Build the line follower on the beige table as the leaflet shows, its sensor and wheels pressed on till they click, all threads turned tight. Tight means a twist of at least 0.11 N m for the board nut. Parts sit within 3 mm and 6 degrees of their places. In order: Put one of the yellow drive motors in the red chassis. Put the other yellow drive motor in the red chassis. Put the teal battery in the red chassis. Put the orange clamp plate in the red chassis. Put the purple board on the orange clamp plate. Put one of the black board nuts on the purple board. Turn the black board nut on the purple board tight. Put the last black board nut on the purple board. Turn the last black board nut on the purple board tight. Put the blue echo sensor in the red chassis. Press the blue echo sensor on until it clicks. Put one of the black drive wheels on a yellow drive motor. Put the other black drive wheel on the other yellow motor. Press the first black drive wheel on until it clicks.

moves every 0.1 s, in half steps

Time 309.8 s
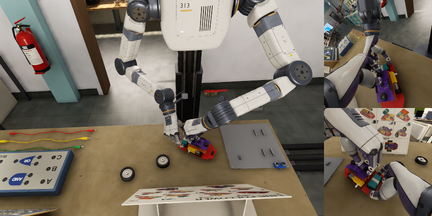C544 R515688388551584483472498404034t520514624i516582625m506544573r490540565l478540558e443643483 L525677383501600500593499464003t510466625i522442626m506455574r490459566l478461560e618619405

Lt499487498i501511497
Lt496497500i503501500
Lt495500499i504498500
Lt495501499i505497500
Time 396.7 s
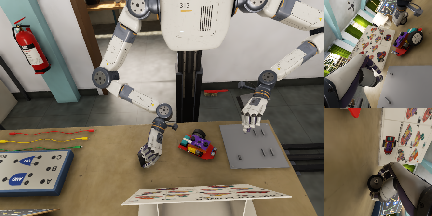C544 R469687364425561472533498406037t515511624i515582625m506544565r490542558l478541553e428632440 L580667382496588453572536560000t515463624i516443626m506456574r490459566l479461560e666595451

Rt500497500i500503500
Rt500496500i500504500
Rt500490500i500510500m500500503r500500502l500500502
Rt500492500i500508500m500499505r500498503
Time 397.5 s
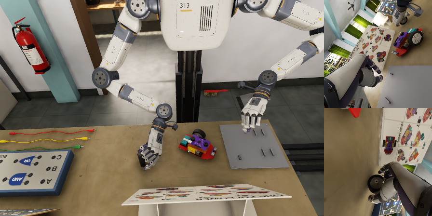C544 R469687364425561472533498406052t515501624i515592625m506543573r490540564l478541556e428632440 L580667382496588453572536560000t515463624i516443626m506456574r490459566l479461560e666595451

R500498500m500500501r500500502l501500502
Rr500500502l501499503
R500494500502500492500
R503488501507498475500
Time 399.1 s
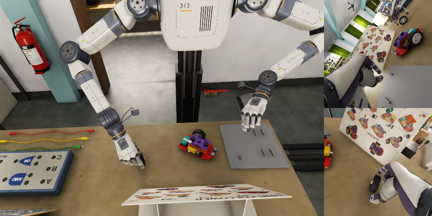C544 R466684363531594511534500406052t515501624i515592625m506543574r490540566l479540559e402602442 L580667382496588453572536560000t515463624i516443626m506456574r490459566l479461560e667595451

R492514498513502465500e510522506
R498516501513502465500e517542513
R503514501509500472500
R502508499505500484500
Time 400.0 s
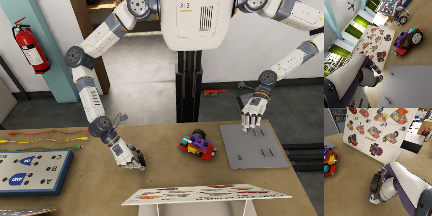C544 R467687363550585517533500406049t515503624i515590625m506543574r490540566l479540559e405609444 L580667382496588453572536560000t515463624i516443626m506456574r490459566l479461560e667595451

Rt500512500i500489500
Ri500494500
Rt501516498i501484498m500500497r500501498l500500498
Rt502527495i503473495r500500497
Rt502530494i503471494m500500497l501500497
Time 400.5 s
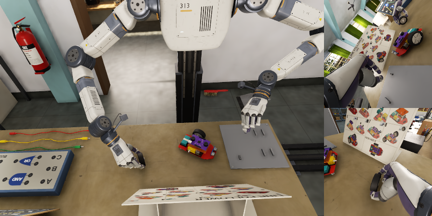C544 R466687363550585517533500406035t515513624i515581625m506543571r490540564l478540558e405609444 L580667382496588453572536560000t515463624i516443626m506456574r490459566l479461560e667595451

Rt502531494i503469493m500500497r500500497
Rt502529495i503471494m500500497r500500497l501501498
Rt502526495i503474495m500500497l501500498
Rt502522496i503477496m500500497r500500497l500500498
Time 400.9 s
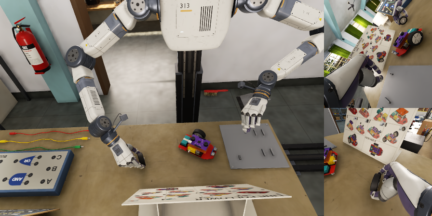C544 R466687363550585517533500406035t515513624i515581625m506544568r490540560l479540555e405609444 L580667382496588453572536560000t515463624i516443626m506456574r490459566l479461560e667595451

Rt502519497i502480497m500500497l500500498
Rt501517498i501482498m500500497r500501497l500500498
Rt501516498i501483498m500500497l500501498
R507492501500496500500i501484498m500501498l500501498
R518478499500486500500i502483498m500501498r499501498
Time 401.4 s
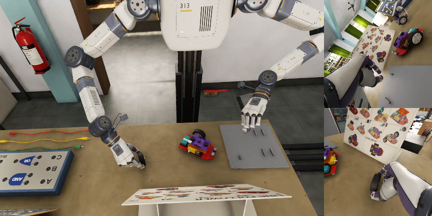C544 R467686364550585518535500406036t515512624i515581625m506544564r490541557l479541552e405609444 L580667382496588453572536560000t515463624i516443626m506456574r490459566l479461560e667595451

R542468497500476500500t501518498i502482498m500501499l500501499
R573474495500466500500i502481497r499501499l500501499
R601484496500462500500t501519497i501480497r500502499
R610494495500462500500t501520497
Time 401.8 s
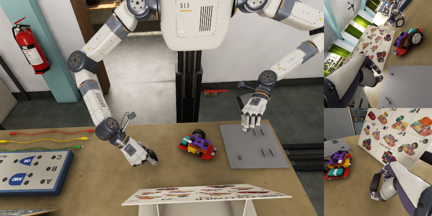C544 R482682363545585529555500416036t515512624i515581625m506545563r490542556l478542551e409611437 L580667382496588453572536560000t515463624i516443626m506456574r490459566l479461560e667595451

R613498496500462500500e555528435
R614502498500462500500e562526431
R612504499500462500500e567524432
R607508502500462500500
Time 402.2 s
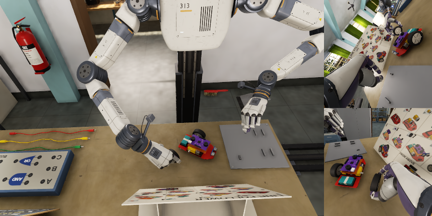C544 R504682363536585539574500433036t515512624i514581625m506545563r490543556l478542551e421617424 L580668382496588453572536560000t515463624i516443626m506456574r490459566l479461560e667595451

R591512506500466500500
R564520512500474500500t501519498i503481498
R536520512500484500500
R514512508500492500500
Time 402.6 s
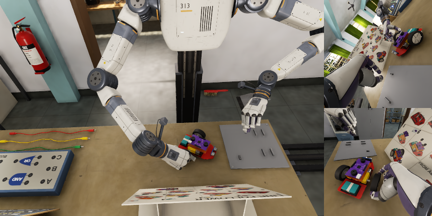C544 R515686366529585545584500446036t515512624i516581626m506545563r490543556l478542551e432621417 L580668382496588453571536560000t515463624i516443626m506456574r490459566l479461560e667595451

Rt501520497i501480497
Rt501522496i501478496
hold
R502500499
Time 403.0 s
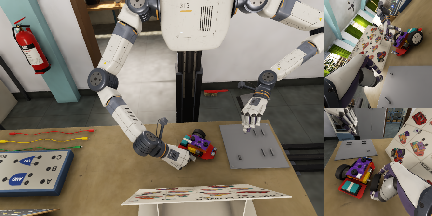C544 R515686366529585545585500447036t515512624i515581625m506545563r490543556l478542551e433621417 L580667382496588453572536560000t515463624i516443626m506456574r490459566l479461560e667595451

Rt501521497i502479497
Rt501520497i502480497
Rt501519497i502481497
R500500500t501518498i502482498
R501504502499500498500
R502506503498500497500
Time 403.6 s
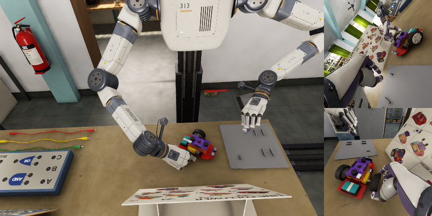C544 R515686366529585545585499447036t515512624i515581625m506545563r490543556l478542551e433621417 L580667382496588453572536560000t515463624i516443626m506456574r490459566l479461560e667595451

R503506505t501519497i502481497
Rt501520497i502480497
hold
hold
hold
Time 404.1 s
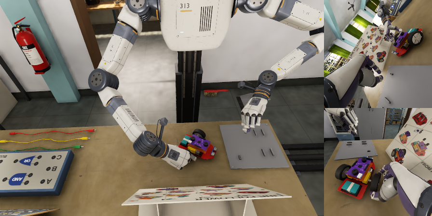C544 R516687366530585544584498447036t515512624i515581625m506545563r490543556l478542551e433622418 L580667382496588453572536560000t515463624i516443626m506456574r490459566l479461560e667595451

R500502500499500498500
R501502502499502498500
hold
R503500505
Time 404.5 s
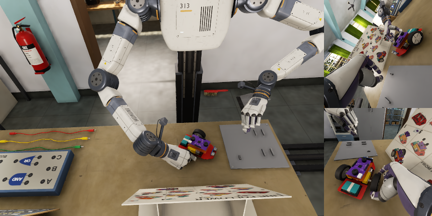C544 R516687367531585544584497446036t515512624i515581625m506545563r490543556l478542551e433622418 L580667382496588453572536560000t515463624i516443626m506456574r490459566l479461560e667595451

R505500504
R506502506
R504502507
R504500507
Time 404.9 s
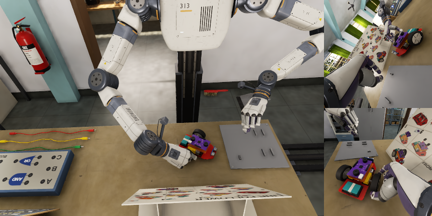C544 R516687367531585544584497446036t514512624i515581625m506545563r490543556l478542551e433622419 L580667382496588453572536560000t515463624i516443626m506456574r490459566l479461560e667595451

R504502507
R504502507t502520497
hold
R502502503
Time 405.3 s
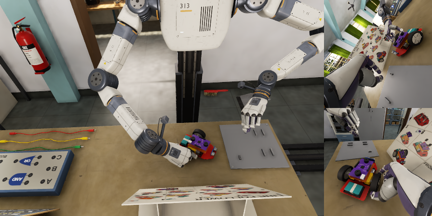C544 R517687369531585544584497446036t514512624i515581625m506545563r490543556l478542551e432623419 L580667382496588453572536560000t515463624i516443626m506456574r490459566l479461560e667595451

hold
hold
R501502502
Rt503521497i501480497
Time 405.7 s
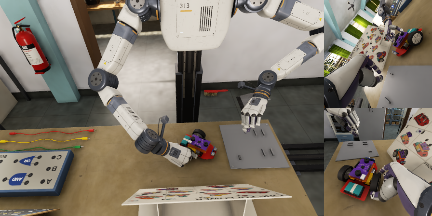C544 R517687369531585544584497446036t515512624i515581625m506545563r490543556l478542551e432623419 L580667382496588453572536560000t515463624i516443626m506456574r490459566l479461560e667595451

hold
hold
L490498503500512496500
L478496510499528489500
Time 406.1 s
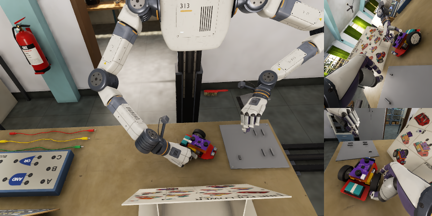C544 R517687369531585544584497446036t516512624i514581625m506545563r490543556l478542551e432623419 L579667383495588453575535556000t515463624i516443626m506456574r490459566l479461560e667595451

Rt500520497i502481497 L457496517499544482500
L440500524498554480500
L421502531495562480500
L411508537493564479500
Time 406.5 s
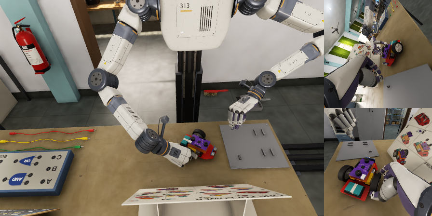C544 R517687369531585544584497446036t516512624i514581625m506545563r490543556l478542551e432623419 L567667388489588453594524524000t515463624i516443626m506456574r490459566l479461560e665594442

L404514541490566478500e457496387
L404522541488564479500e442496377
L408530540485564481500
L414540539483564482500
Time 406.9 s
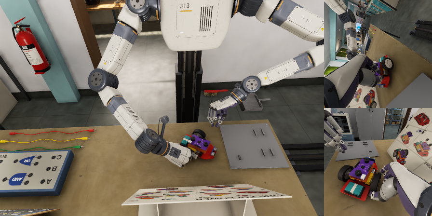C544 R517687369531584544584497446036t516512624i514581625m506545563r490543556l478542551e432623419 L548672396481585452597511480000t515463624i516443626m506456574r490459566l479461560e655594420

L427552534482562485500
L445560524482556489500
L467560514487540493500
L483552507494522497500
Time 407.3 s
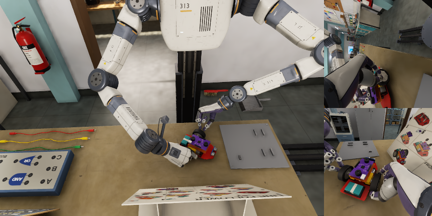C544 R517687369531584544584497446036t516512624i515581625m506545563r490543556l478542551e432623419 L537683400470582451586500448000t515463624i516443626m506456574r490459566l479461560e640596404

L495534503499508498500
hold
hold
hold
Rt499519497
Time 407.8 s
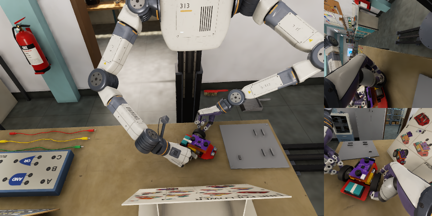C544 R517687369531585544584497446036t516512624i515581625m506545563r490543556l478542551e432623419 L537686400470582451585500447000t515463624i516443626m506456574r490459566l479461560e638598403

hold
hold
L498502497
L496504493
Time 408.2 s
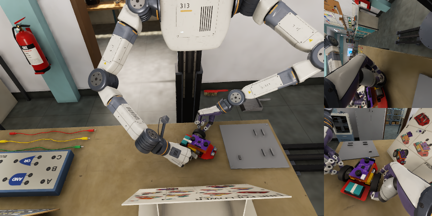C544 R517687369531585544584497446036t515512624i515581625m506545563r490543556l478542551e432623419 L537686400470582451585500447000t515463624i516443626m506456574r490459566l479461560e638598403

L495504491501500502500
hold
L500502496
hold
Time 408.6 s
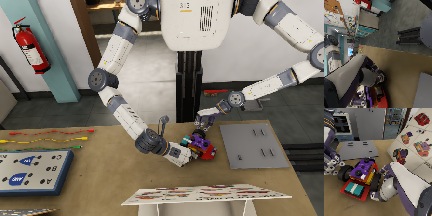C544 R517687369531585544584497446036t515512624i515581625m506545563r490543556l478542551e432623419 L536687399469582452585501447000t515463624i516443626m506456574r490459566l479461560e637598403

hold
L500500500
hold
R501500502 L498500497
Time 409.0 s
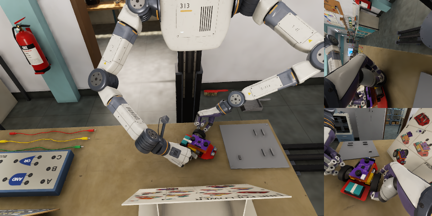C544 R517687369531584544584497446036t515512624i515581625m506545563r490543556l478542551e432623419 L536687399469582452585501447000t515463624i516443626m506456574r490459566l479461560e637598403

R502500503 L496500493
R505500504 L495500491
R506502506 L496500493
R507502508t502519498i502482498 L495500491
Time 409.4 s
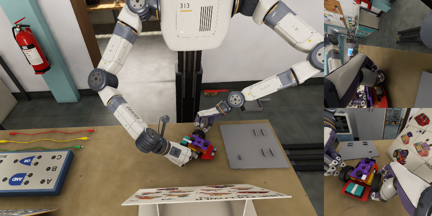C544 R518687369531585543584497445036t513511624i514580625m506545563r490543556l478542551e432623419 L536687398469582452585501447000t516463624i516443626m506456574r490459566l479461560e636598402

R506502510 L494500490t498501500
R507502512t504519498i503483498 L492500486
R508504514 L491500484
R511504515 L493500483t497501500
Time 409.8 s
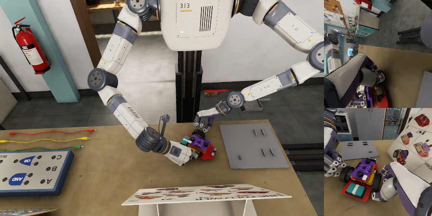C544 R518687370531585542584497445036t511512624i514581625m506545563r490543556l478542551e432623420 L535687398469582453585501447000t517463624i516444625m506456574r490459566l479461560e635597402

R512504516t506518498 L492502482t496501500
R513504518 L492502482t495501500i499499500
L493502479
Rt509519499i503481498 Lt494500500i499498500
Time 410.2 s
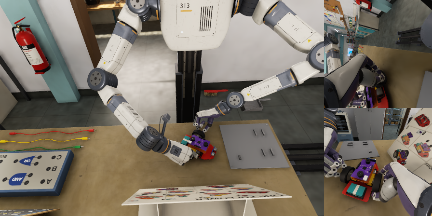C544 R518686370531585542583497445036t509512624i513581625m506545563r490543556l478542551e431623420 L535687398469583453584501446000t518463624i516444625m506456574r490459566l479461560e635597401

hold
Lt493501500
Rt507519498
Rt507520497i504479497 Lt496498499i500501499
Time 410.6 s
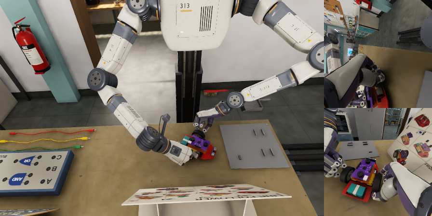C544 R518686370531585542583497445035t509513624i513582625m506545563r490543556l478542551e431623420 L535687398469583453585501447000t517463624i516443625m506456574r490459566l479461560e635597401

Rt507521497 Lt498493498i501506498m500500498r500500498l500500498
Lt498490497i501510497m500500497r500500497
Rt508520498 Lt499486495i502514495m500500497l500500497
Lm500500497r500500497
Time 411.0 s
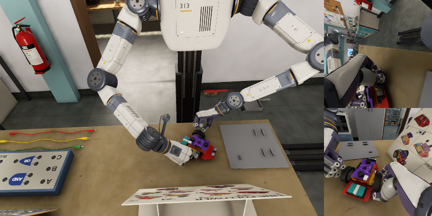C544 R518686370531585542583497445035t508513624i513582625m506545563r490543556l478542551e431623420 L534687398469583453584501446000t518458623i517447624m506456571r490460563l479461557e635597401

L498500480t498492497i501509497m500500497r500500497l501500497
R512506521 L497500479t498494498i501507498m500500497
R513506523 L496500477t498495498i500506498m500500497r500500497l501499498
Lt498496498i500505498m500500497l500500498
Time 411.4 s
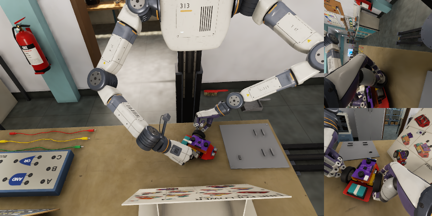C544 R518686370531585542583497445035t507514623i513582625m506545563r490543556l478542551e431623420 L534687398469583453584502446000t519458623i518447624m506456567r490460560l479460554e634597401

Lt497498499i499503499m500500497r500499497l500500498
L496502477t497499500i499501500l500499498
Li500502500l500499499
Lt498497499i500503499m500499499r499499499
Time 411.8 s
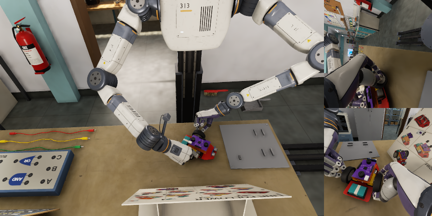C544 R518686370531585542583497444035t508514623i513583625m506545563r490543556l478542551e431623420 L534687398469583453584502446000t518458623i517448624m506456565r490459558l479459552e634597400

Lt498498499i500502499
Lt497500500i499500500m500500501r500499500
Lt497501500m500501502r500500502l500500501
Rt508518498i504479497 Lt497499500i499502500m500500502
R508506514t504509500i502490500 L499500482t497503501i499497501m500500502l501500502
R505506509t500499500i500501500 L502500487t497519503i498482503m500500504r500500502l500500502
R500506500t500497500i500502500 L507502496t497534502i498466502m500501505l500500503
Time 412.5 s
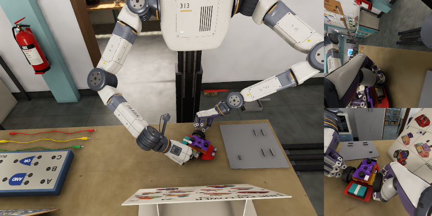C544 R518686371531585543584497445036t507513623i513584625m506545563r490543556l478542551e431623420 L534687397469582453584501446000t518461624i517445625m506456568r490458560l479459554e635597401

R495506491t500496500i500504500 L511502512t497537501i498465501m500499504r500503504l500500503
R494504490t503489500i501509500m500499503r500498502l500499502 L512500516t497533498i499468498m500500502r500502504
Rt505490500m500499507r500499504l500499503 Lt499516498i500488498m500500503l500500502
R498498497t506493501i502504500m500498508r500497505l501498506 L509486508t500504499i500497499r500500502
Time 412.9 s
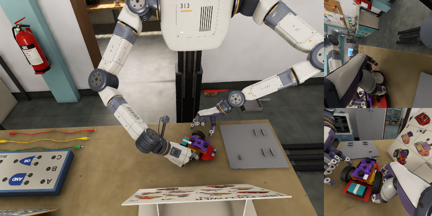C544 R518687369531584544584497446049t510504624i513592625m506544566r490542558l478541552e432623419 L536687399469582452585501447055t515501624i515406625m506456572r490461564l478459557e637598403

Rm500500506r500499506l500499504 L516464512502498499500t500497500l500501501
Rt503500500i501498500m500500505 L536442507503490496500r500499501
Rt502501500r500500504l500500502 L556432494504484495500r500499501
R495486496497500502500 L579434476504480495500l501501501
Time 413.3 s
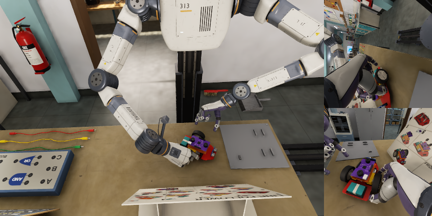C544 R517687369531584544584497446050t514502624i515591625m506543573r490540563l478540556e432623419 L541679400472583451587500450051t515498624i515408625m506456574r490460565l478460558e644590405

R485464490492500502500r500500502e475476496 L589446463504478495500
R467440494477502508500l501500501 L598460454504476495500
R448428509461504513500r500500501 L598472449506478494500
R428430531447506516500 L597480448506478494500
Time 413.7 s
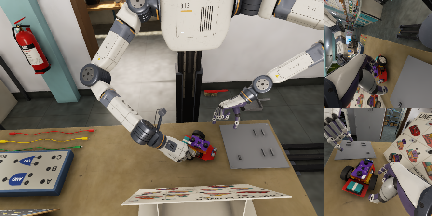C544 R511678368527591531584494445050t515503624i515591625m506543574r490540565l479540558e422616422 L562669392483585451594499465051t515498624i515408625m506456574r490460566l479461559e655574414

R416440547441506517500l500499501 L593488450506478494500
R411458557439506518500 L580496459506478494500
R408472561439504518500 L564502466506480494500
R419484555444504518500 L537506479504486495500
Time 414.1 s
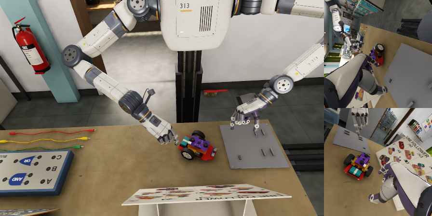C544 R494668376515598490583481447050t515503624i515591625m506543574r490540566l478539559e403604441 L578667384493588452598497479051t515498624i515408625m506456574r490460566l479461559e659565419

R434492546452504516500 L516504488501492497500
R447500537455504514500
R462504526463502512500
R474508519469502511500
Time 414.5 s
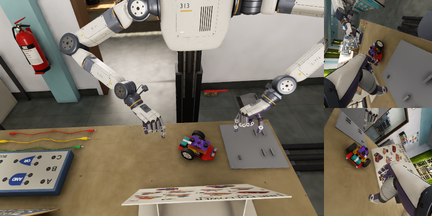C544 R482667383506591460584473452050t515503624i515591625m506543574r490540566l478539559e397600460 L581668382495588453598496482051t515498624i515408625m506456574r490460566l479461559e660565420

R487506510481502506500
hold
L500500500
hold
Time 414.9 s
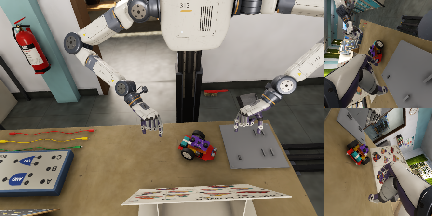C544 R481667384503588452584471454050t515503624i515591625m506543574r490540566l478539559e398603466 L581668382495588453598496482051t515498624i515408625m506456574r490460566l479461559e660565420

hold
hold
hold
hold
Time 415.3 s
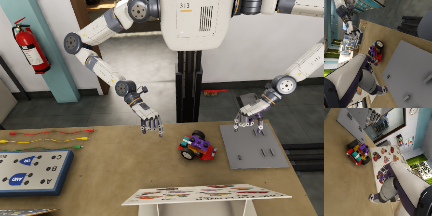C544 R480668384503588452584472454050t515503624i515591625m506543574r490540566l478539559e398603466 L581668382495588453598496482051t515498624i515408625m506456574r490460566l479461559e660565420

hold
hold
hold
hold
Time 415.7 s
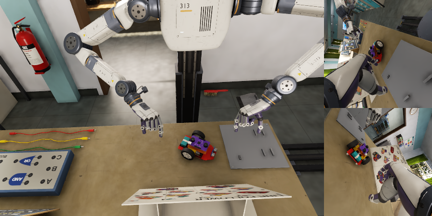C544 R480668384503588452584472454050t515503624i515591625m506543574r490540566l478539559e398603466 L581668382495588453598496482051t515498624i515408625m506456574r490460566l479461559e660565420

done
